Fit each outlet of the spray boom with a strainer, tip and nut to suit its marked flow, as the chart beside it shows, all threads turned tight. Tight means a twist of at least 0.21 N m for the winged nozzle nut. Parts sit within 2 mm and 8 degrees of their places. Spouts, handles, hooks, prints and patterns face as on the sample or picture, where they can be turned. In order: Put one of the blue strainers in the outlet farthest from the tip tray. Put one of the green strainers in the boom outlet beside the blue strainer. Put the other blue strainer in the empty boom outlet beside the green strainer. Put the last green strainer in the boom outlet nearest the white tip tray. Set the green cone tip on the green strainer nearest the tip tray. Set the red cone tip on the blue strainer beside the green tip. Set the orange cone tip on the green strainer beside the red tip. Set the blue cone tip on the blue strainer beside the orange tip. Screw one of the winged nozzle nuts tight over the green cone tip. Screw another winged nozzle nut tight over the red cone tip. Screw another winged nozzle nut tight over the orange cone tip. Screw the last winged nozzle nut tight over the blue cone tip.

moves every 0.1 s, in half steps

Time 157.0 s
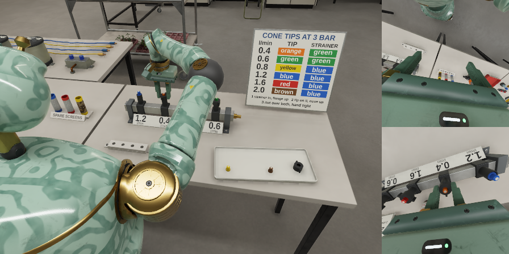C542 R469640451500600500403500524028e506581389 L378579378500600500400500506110e313550364

R501500498500504500500
R498500499500530500500
R498500499500560500500
R499500497498590499500
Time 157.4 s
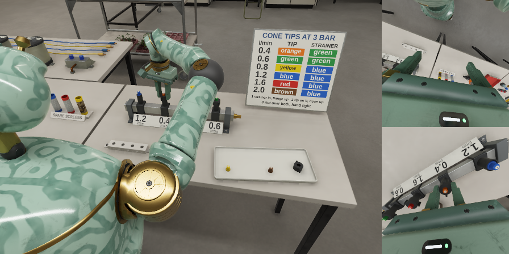C542 R469640451500600500415500552028e506582389 L379579378500600500400500506110e313550364

R499500497498610499500
R499500497498620499500
R499500497498622499500
R499500497497622501500e503514502
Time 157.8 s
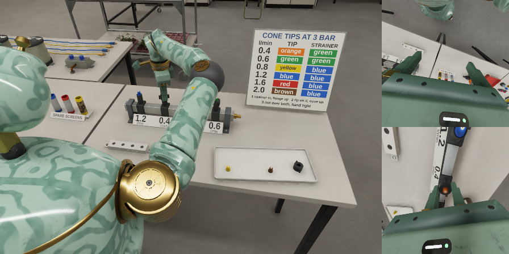C542 R469640451500600501485500599028e506583390 L379579378500600500400500506110e313550364

R498500499497620501500
R498500499497622501500
R498500499500622500500
R498500499500622500500
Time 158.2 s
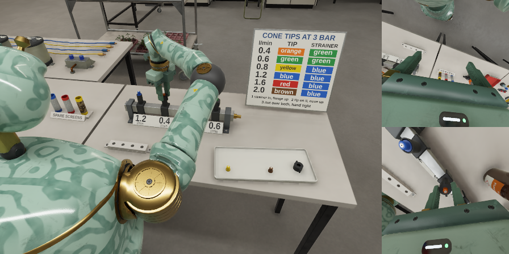C542 R469640451501600500568499574028e507585390 L379579378500600500400500506110e313550364

R498500499499622502500
R498500499499622502500
R498500499497622501500
R498500499497620501500
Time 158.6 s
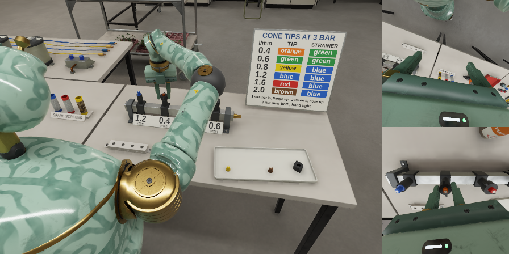C542 R469640451501600500600499493028e507587390 L378579378500600500400500506110e313550364

R498500499499620502500
R499500497500622500500e506522502
R499500497500622500500
R499500497500622500500
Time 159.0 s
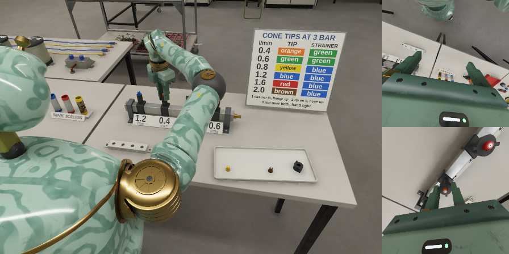C542 R468640451500600500558500418028e508590391 L378579378500600500400500506110e313550364

R499500497497622501500
R499500497497622501500
R499500497498620499500
R499500497498620499500
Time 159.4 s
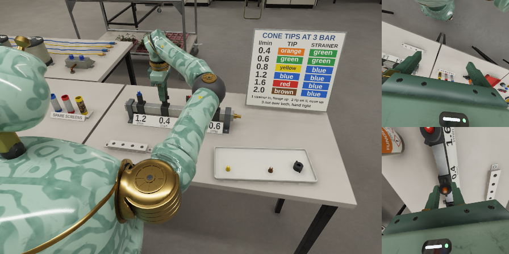C542 R468640452501600501483501401028e508593391 L378579378500600500400500506110e313550364

R501500496497622501500
R501500496497622501500
R501500496497616501500
R499500494499592502500
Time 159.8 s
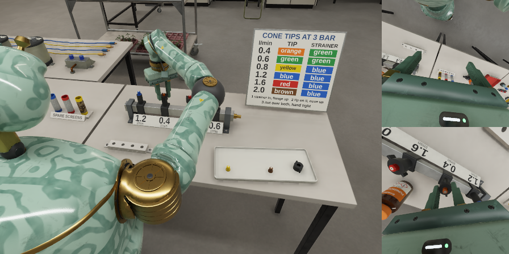C542 R469640452501600501409501458028e507596392 L378579378500600500400500506110e313550364

R499500494499562502500
R499500494497532501500
hold
hold
